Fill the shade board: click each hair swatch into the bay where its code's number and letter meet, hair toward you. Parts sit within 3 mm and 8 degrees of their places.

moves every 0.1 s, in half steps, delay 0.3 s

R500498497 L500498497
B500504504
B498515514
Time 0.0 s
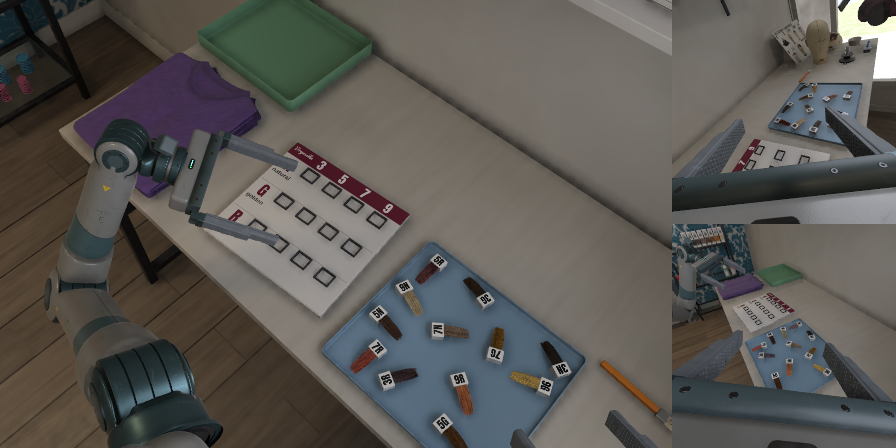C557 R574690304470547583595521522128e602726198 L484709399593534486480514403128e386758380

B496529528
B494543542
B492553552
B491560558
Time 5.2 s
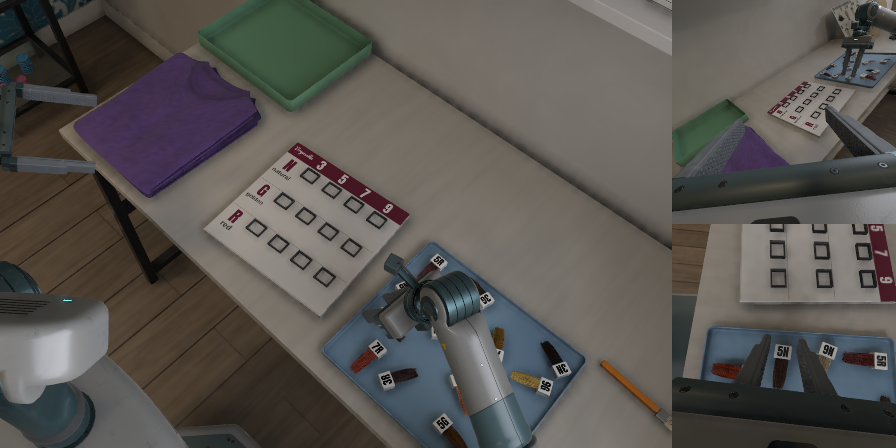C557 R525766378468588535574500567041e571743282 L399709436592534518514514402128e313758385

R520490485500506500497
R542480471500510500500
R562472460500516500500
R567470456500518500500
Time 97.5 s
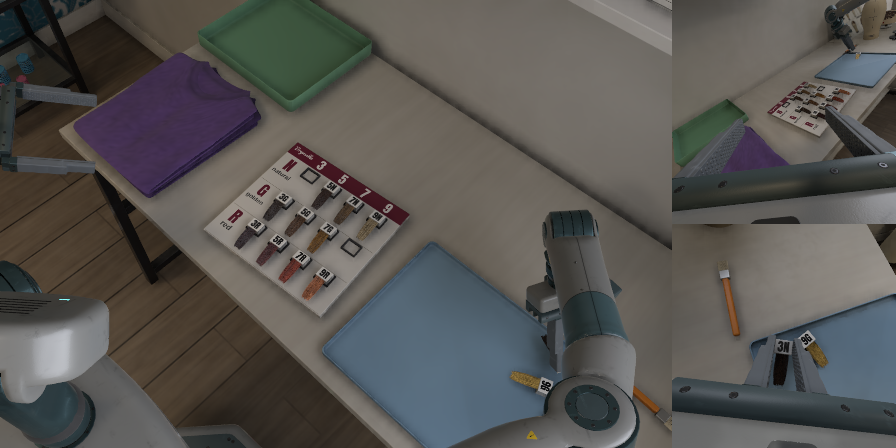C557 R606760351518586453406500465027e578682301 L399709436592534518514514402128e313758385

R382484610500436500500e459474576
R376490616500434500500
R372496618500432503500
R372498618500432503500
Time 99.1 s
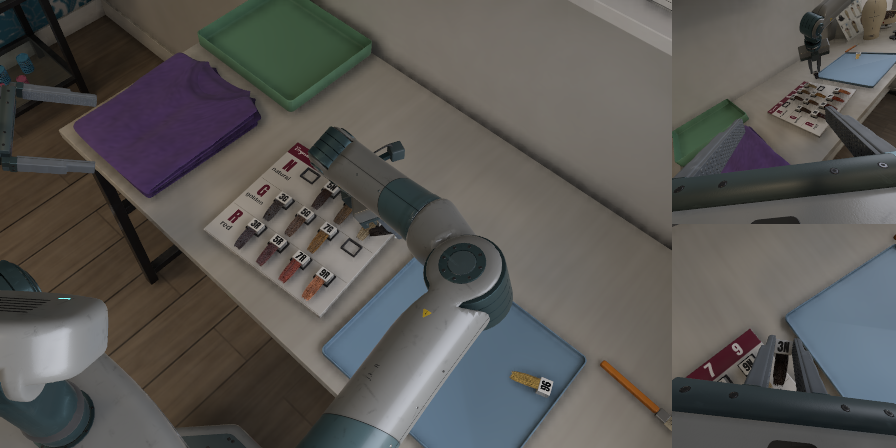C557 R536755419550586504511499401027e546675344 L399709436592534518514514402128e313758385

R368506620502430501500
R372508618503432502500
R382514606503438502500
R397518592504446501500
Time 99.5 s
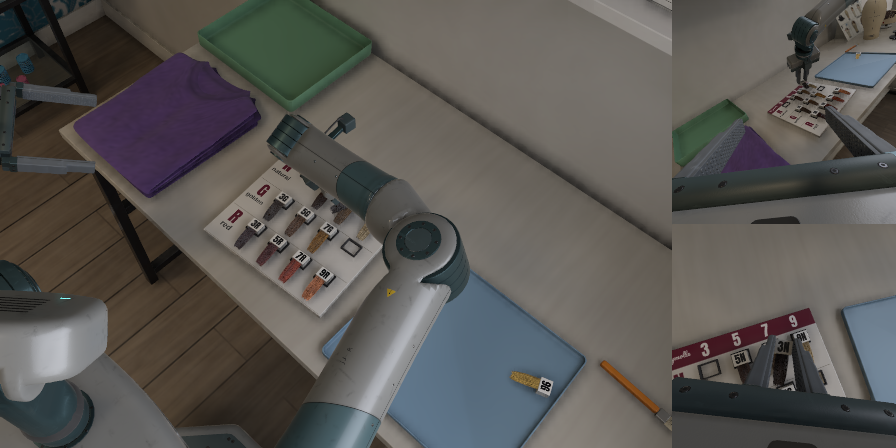C557 R513755440544586524549499413027e531677355 L399709436592534518514514402128e313758385

R423522568503458500500
R447522548503470500500
R469516527502482501500
hold
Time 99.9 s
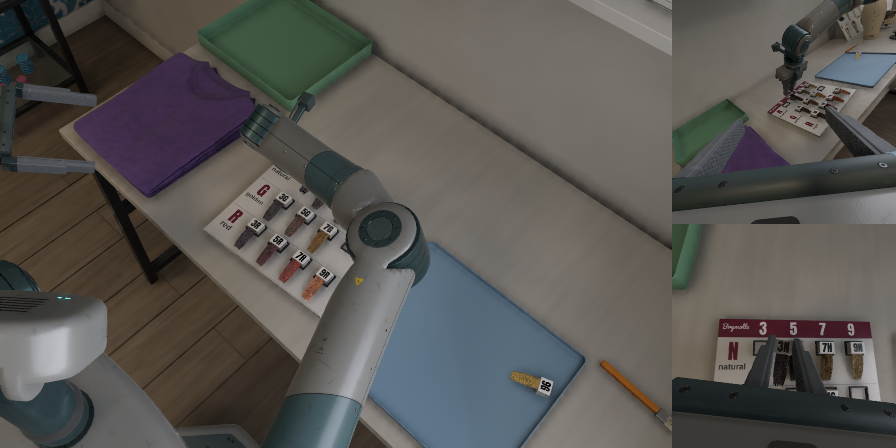C557 R498758454536587535571499430027e522681360 L399709436592534518514514402128e313758385

R495502504
hold
hold
hold
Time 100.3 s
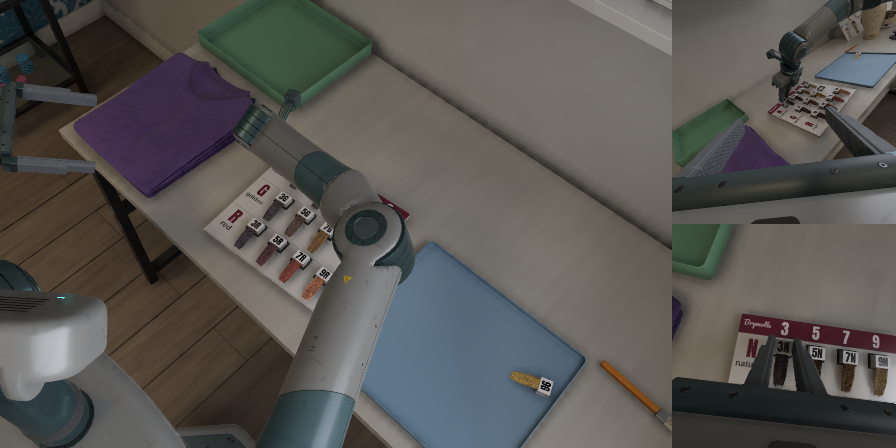C557 R493761459532586539578500438027e518684363 L399709436592534518514514402128e313758385

R502506497
R502514494503500500500
R502518494
R502520494
R501520496
R501522496
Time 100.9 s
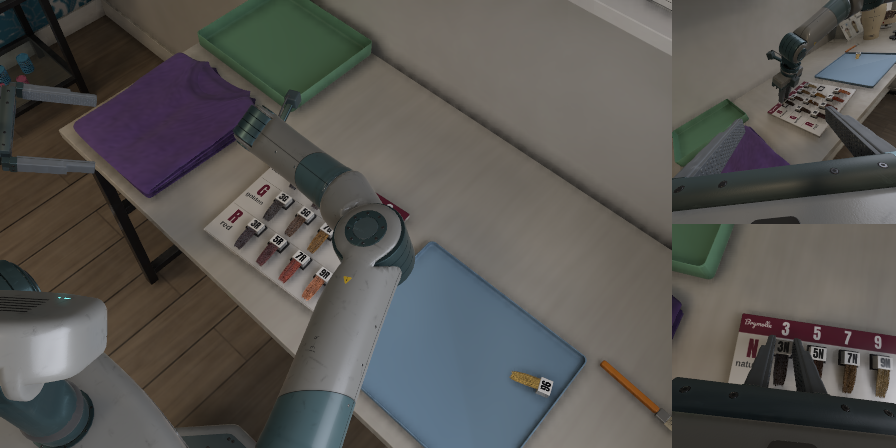C557 R493762459531586540578500438027e518685363 L399709436592534518514514402128e313758385

R500522497
R500524497
R501526498
R501522498
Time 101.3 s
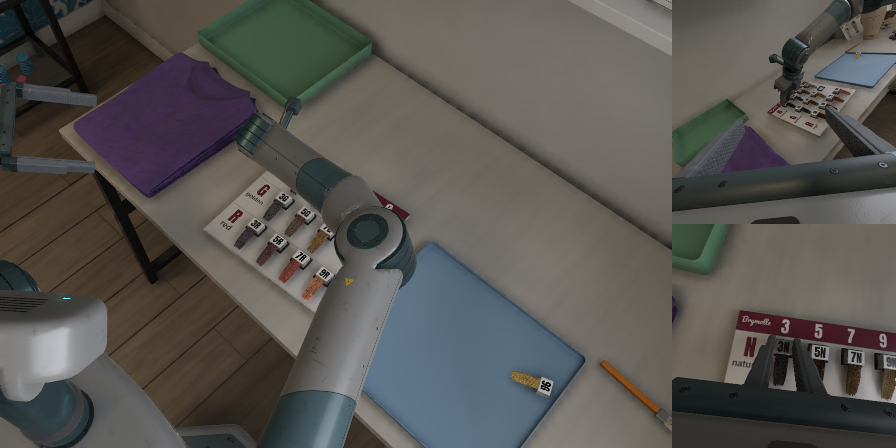C557 R493765459531586540578500438027e518687363 L399709436592534518514514402128e313758385

R501508498497500500500e489498505
R501494498e494492501
R501492498e494490501
hold
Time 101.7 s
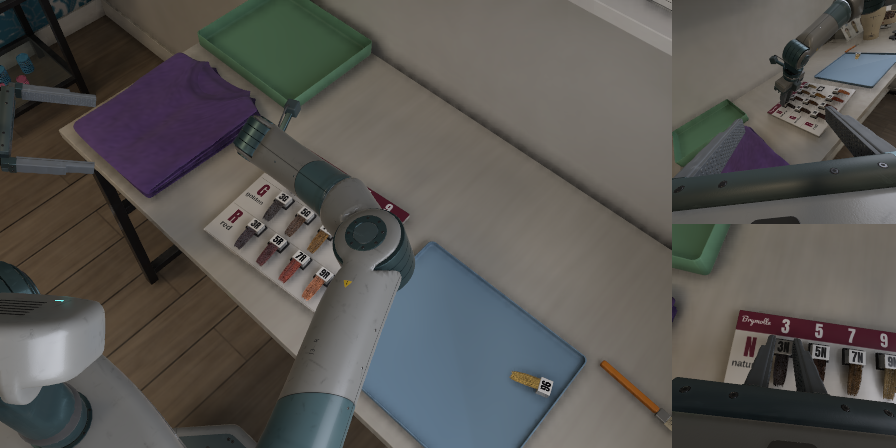C557 R493765459532585541578501438027e518688363 L399709435592534518514514402128e313758385

hold
hold
hold
hold
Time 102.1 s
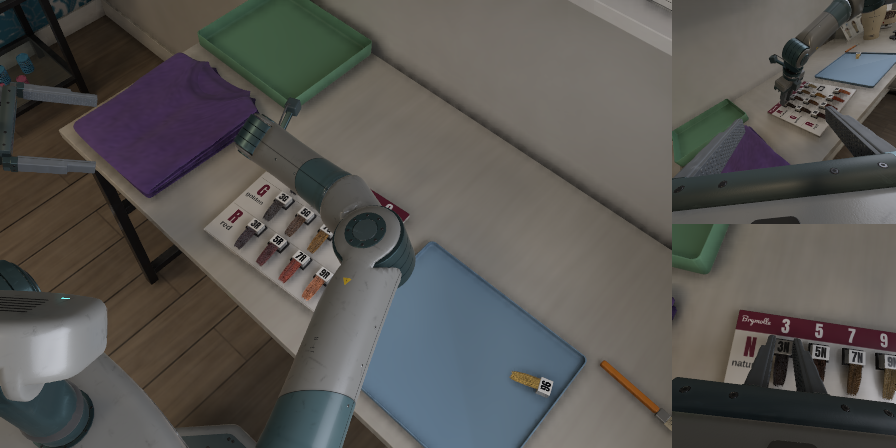C557 R493765459532586540578500438027e518686363 L399710436592534518514513402128e313758385

R501492498500500500515
R501494498
R501494496
R501494496
R500480497
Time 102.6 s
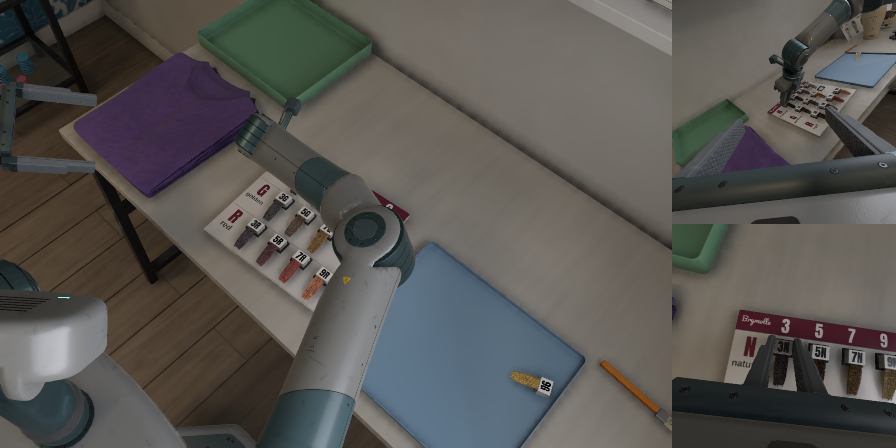C557 R493765459532586540578500438041e518686363 L399709436592534518514514402128e313758385

R502464497
R508454489500504500500
R520452478500508500500
R540456457500514500500
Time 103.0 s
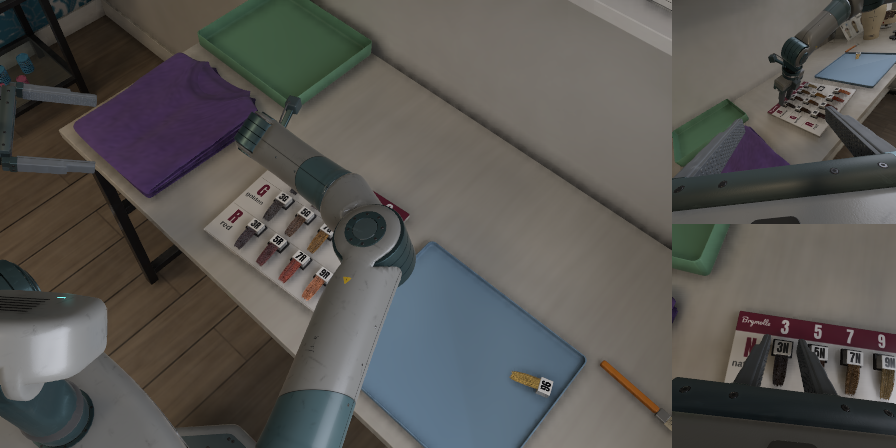C557 R493763459532586540578500438042e518685363 L399709436592534518514514402128e313758385

R559462436500520500500
R583470409500528500500
R601478390500534500500
R613488376500540500500
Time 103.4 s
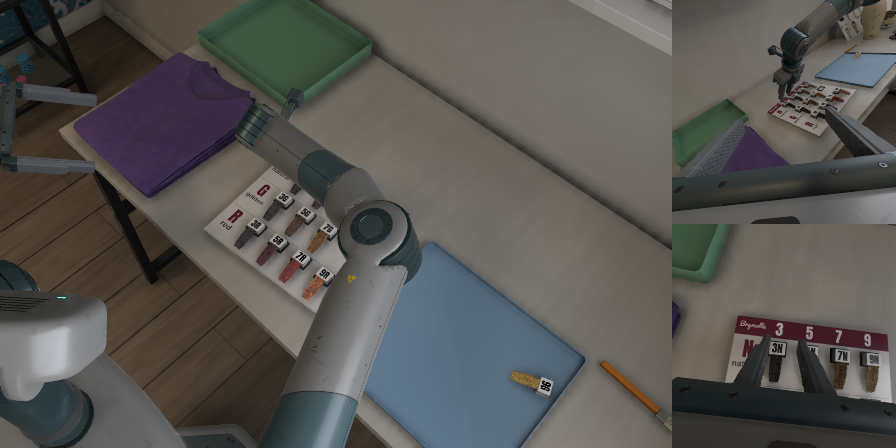C557 R495757456533586539576500435042e520681361 L399709436592534518514514402128e313758385

R620492369500542500500e595474434
R621496368500544500500e594478429
R623498366497544500500e589478425
R623500366497544500500
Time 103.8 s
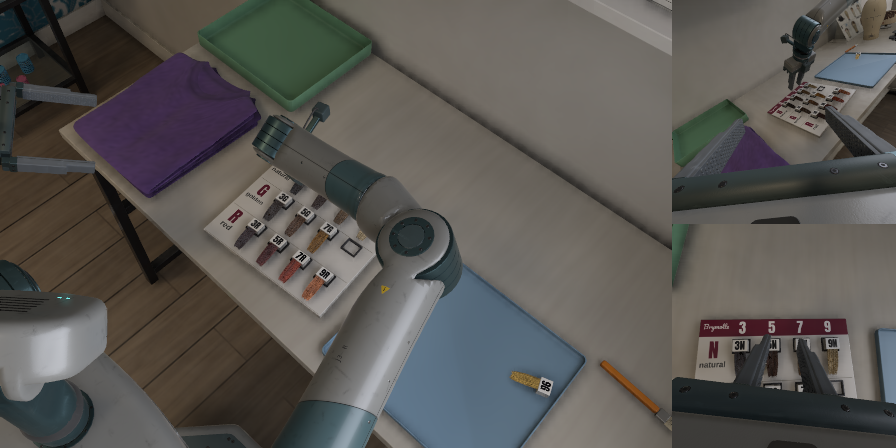C557 R509754442539586534565500424042e534676353 L399709436592534518514514402128e313758385

R623500366497544500500
R623500366497544500500
R623500366497544500500
R623500366497544500500e576494404
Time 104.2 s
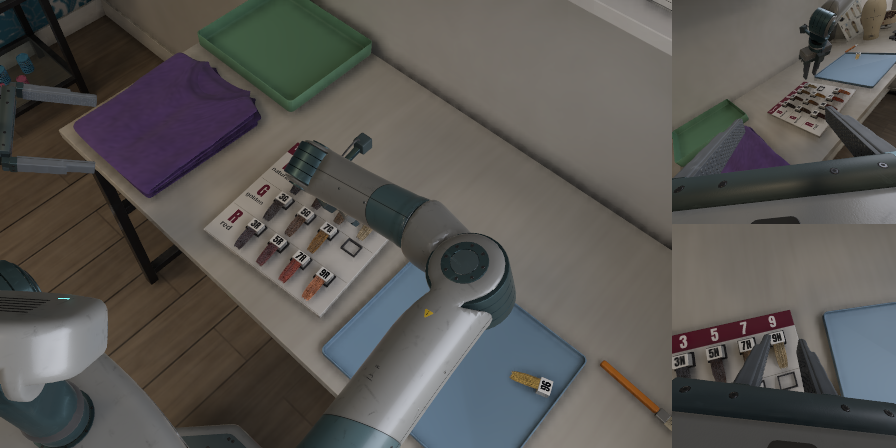C557 R527753422545586525547501411042e548672342 L399709436592534518514514402128e313758385

R623500366498544499500e571494401
R623500366498544499500e566492398
R620500367500542500500
R620500367500542500500
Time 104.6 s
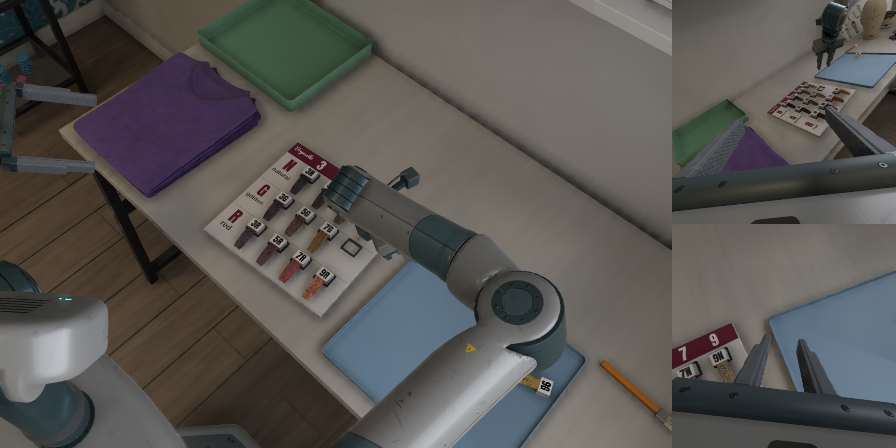C557 R546753402549586513525501403042e561671327 L399709436592534518514514402128e313758385

R618500365499542502500
R620502367499544502500e549506388
R620504367497544500500e543504386
R620510367498544499500
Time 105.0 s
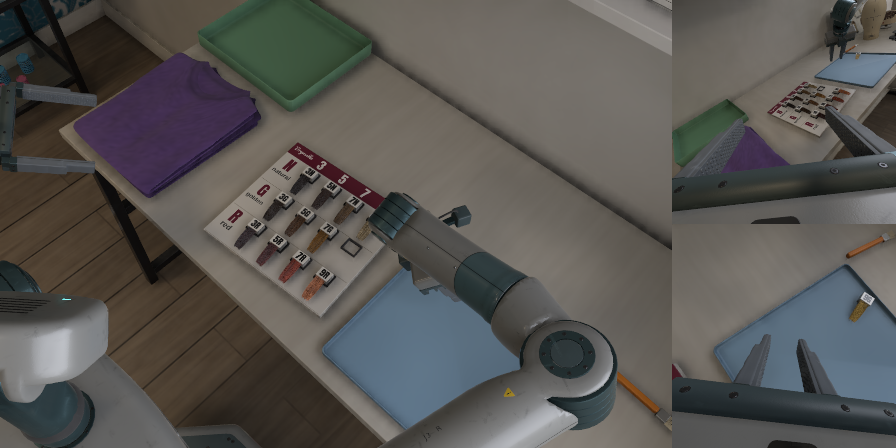C557 R564754382551586502503501400042e572670310 L399709436592534518514514402128e313758385

R617514370498542499500
R605522381500538500500
R591528398500532500500
R569532422500524500500e514522441
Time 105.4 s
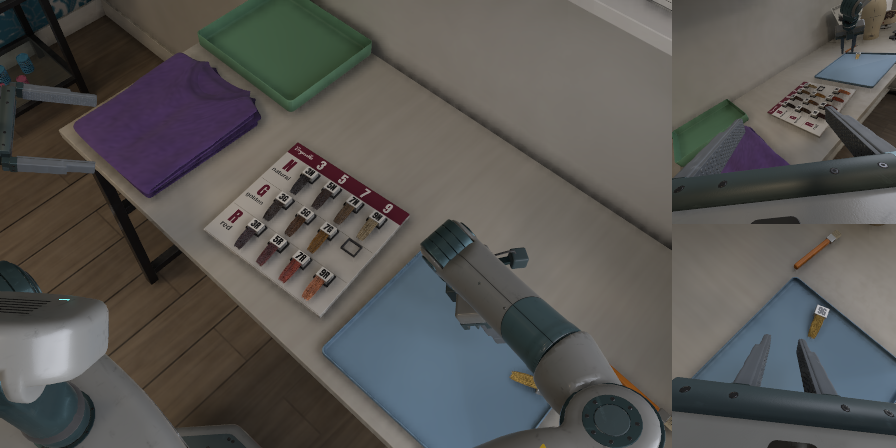C557 R585755359549586489478500403042e580672288 L399709436592534518514514402128e313758385

R549532444498518499500
R528524466
hold
hold
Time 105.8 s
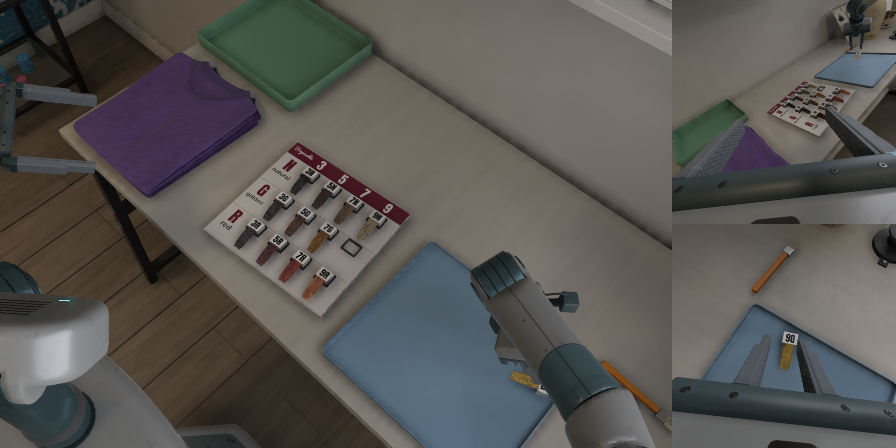C557 R597758345546587482463500407042e583675278 L399709436592534518514514402128e313758385

hold
hold
hold
R498520499503502500500
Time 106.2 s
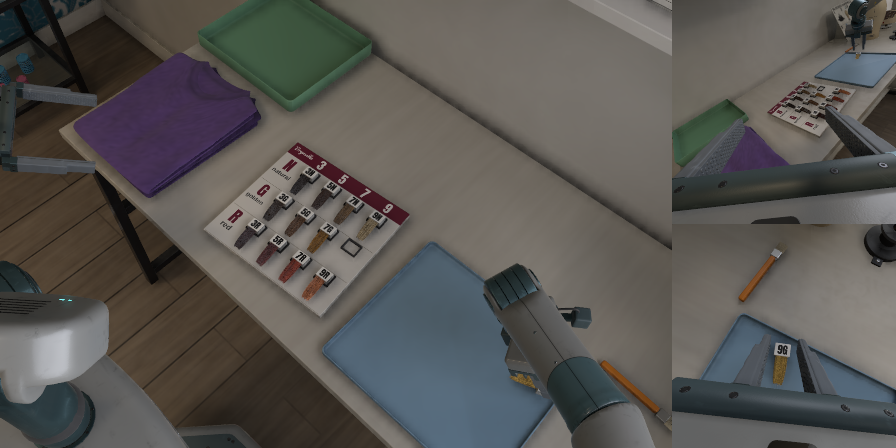C557 R601761341546586479459500409042e583677276 L399709436592534518514514402128e313758385

R496538499
R496544499
R498534499
hold
R500508497502500501460
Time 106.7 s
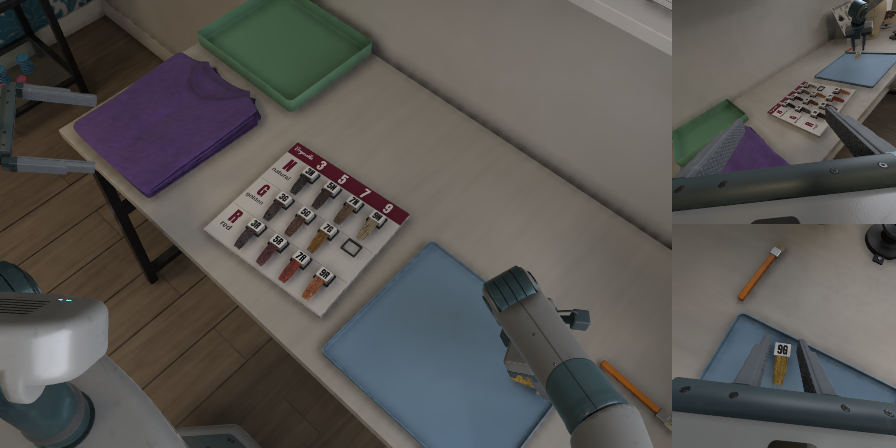C557 R600764341546586479458500409042e583678276 L399709436592534518514514402128e313758385

R498502499502500501460
R500500497500500500460
hold
hold
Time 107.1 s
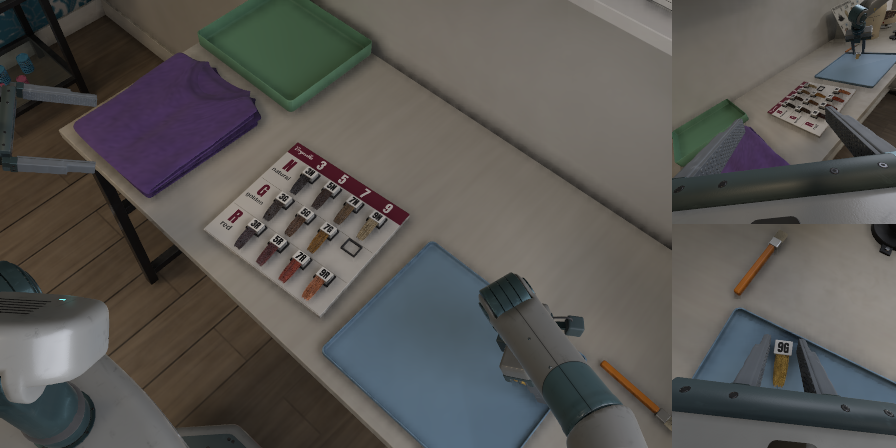C557 R600768341546586479458501409042e583680276 L399709436592534518514514402128e313758385

R500498500500500500490
R500498500500500500490
R500498500500500500490
R500498497
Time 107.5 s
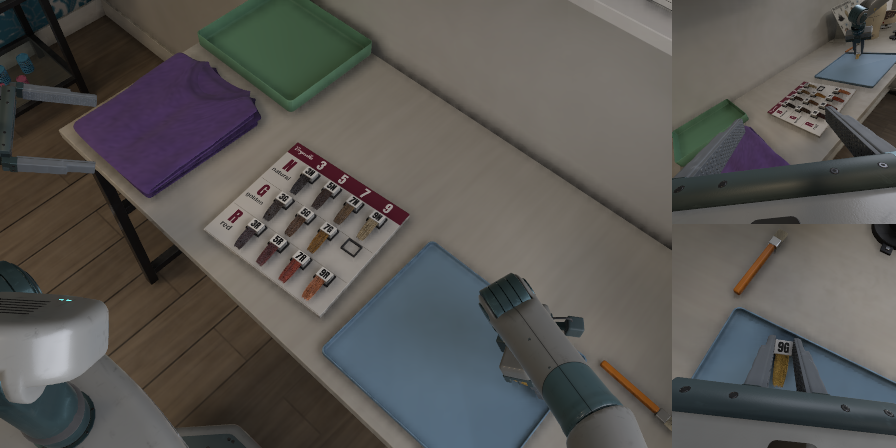C557 R600768341546587479458501409027e584681276 L399709436592534518514514402128e313758385

hold
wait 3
R498480499
R498462499
R491446506502496501500
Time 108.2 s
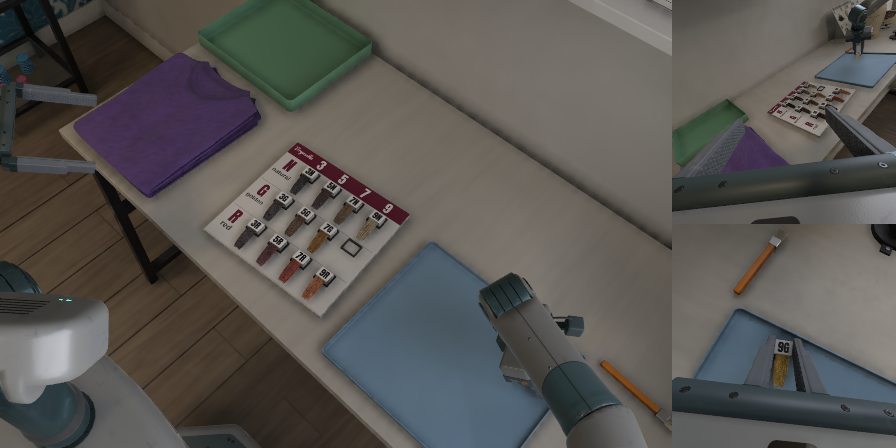C557 R600768341546586479458500409027e584681276 L399709436592534518514514402128e313758385

R480444515500490500500e495468504
R458450532500482500500e491466523
R439456550500472500500
R414466571500462500500
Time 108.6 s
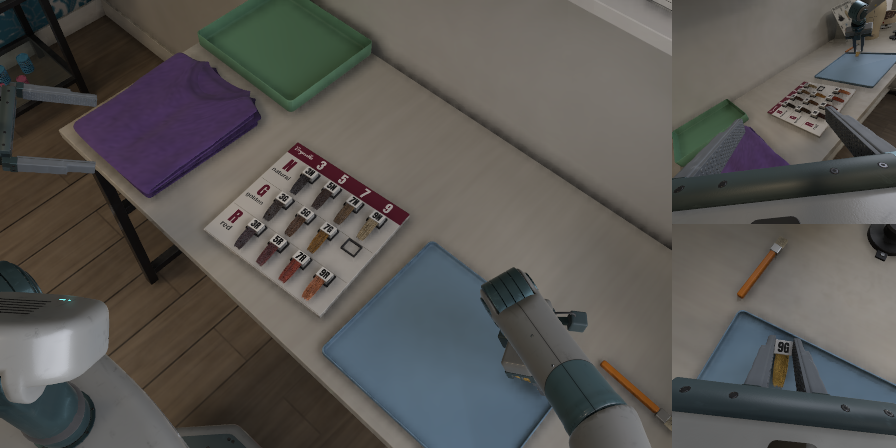C557 R599762342546587480459501409027e583678276 L399709436592534518514514402128e313758385

R395474588500454500500
R381484597500448500500e478482584
R375492603500444500500e474482589
R372496603499444502500e470486596
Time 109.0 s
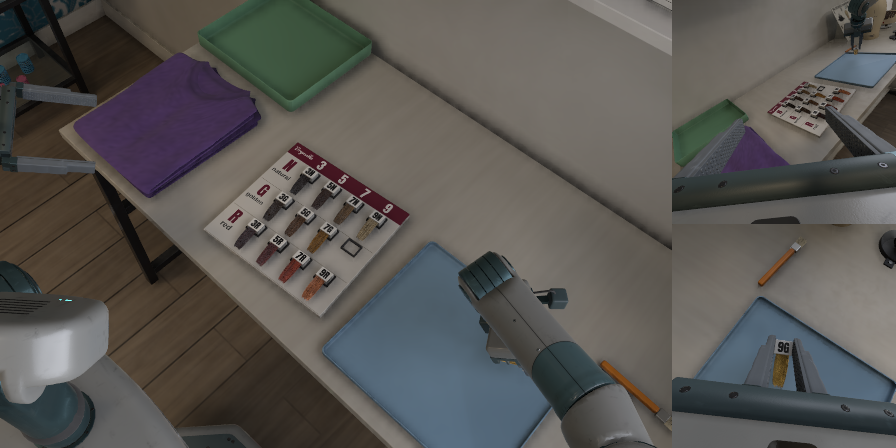C557 R590757350548587487473501404027e582674280 L399709436592534518514514402128e313758385

R371498605500444503500e467492596
R371500605500444503500e463492596
R369500604502442501500
R369498604502442501500
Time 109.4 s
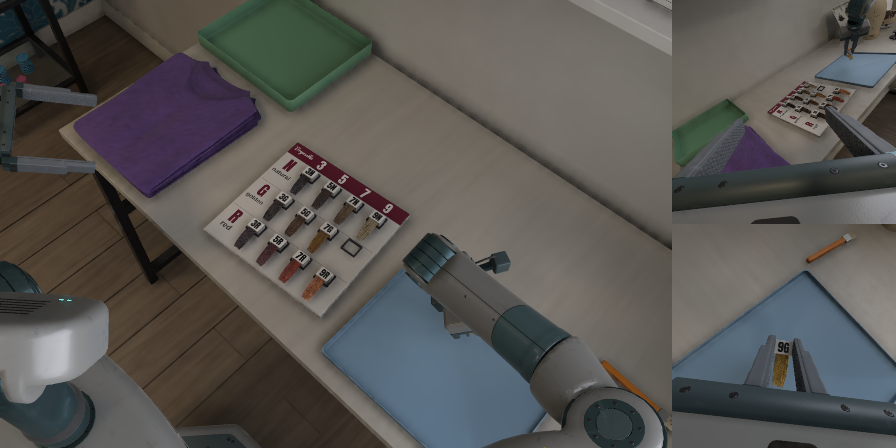C557 R572755366550586501501500400027e578671293 L399709436592534518514514402128e313758385

R369498604502442501500e453498592
R369500604502442501500e449500591
R371502605502442501500e444502590
R371506605502442501500e445510586
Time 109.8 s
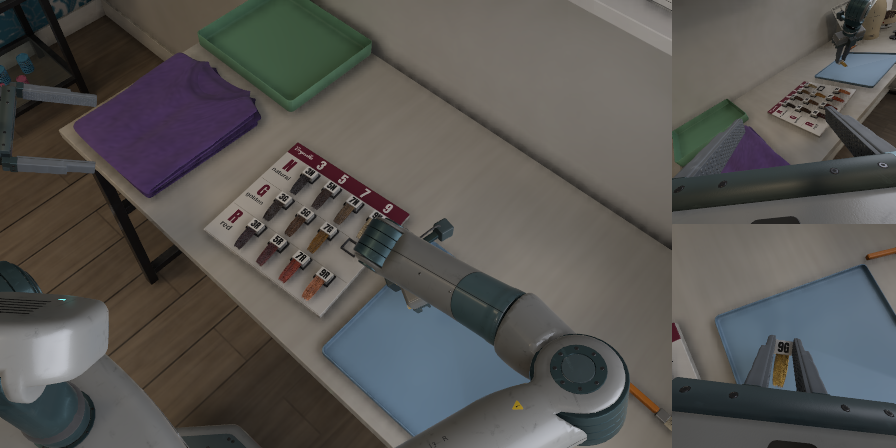C557 R550755385547587517534500406027e571670312 L399709436592534518514514402128e313758385

R373510602502444501500e446516582
R383514591502448501500e445518576
R399518578502456501500
R423522558502466501500
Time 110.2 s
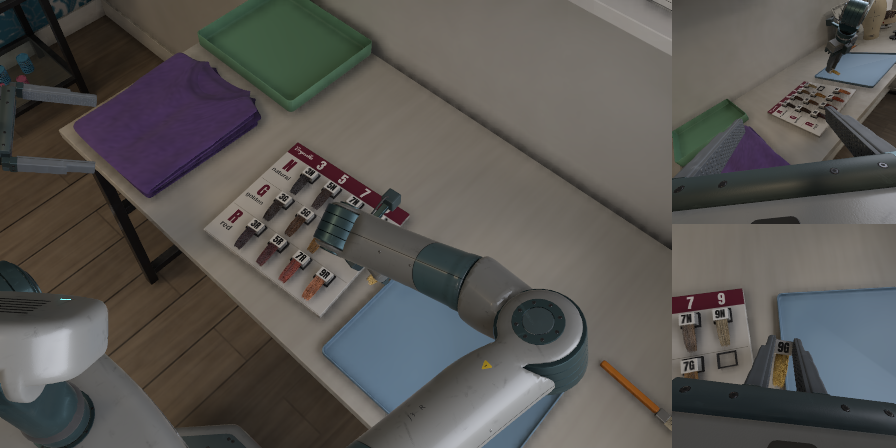C557 R532756399541587529558500419027e564670322 L399709436592534518514514402128e313758385

R445522540502476501500
R470516523
R485508511
hold
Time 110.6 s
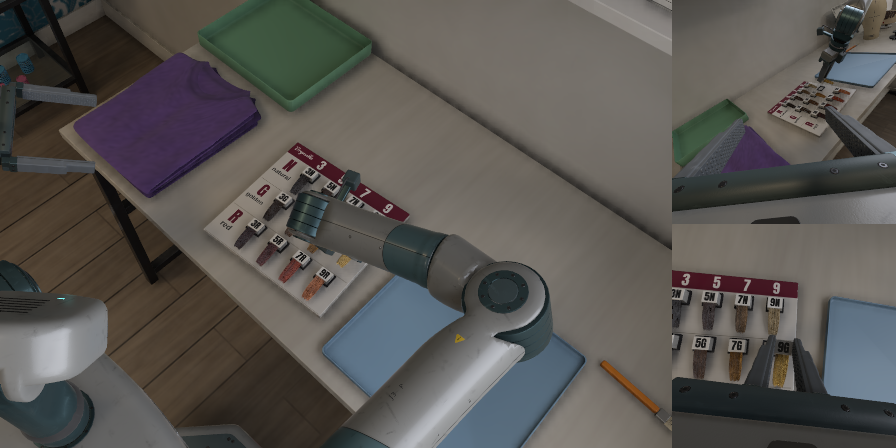C557 R517759412533587537575500434027e557673333 L399709436592534518514513402128e313758385

R498500499500498500500
hold
hold
R500508497
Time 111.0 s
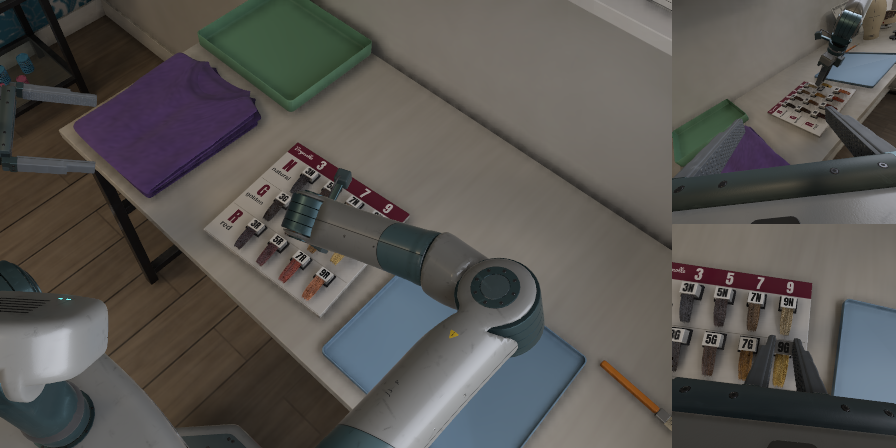C557 R515761414531587539578501437027e555675336 L399709436592534518514514402128e313758385

R501518498501498498500
R501524498
R501524498
R500522497
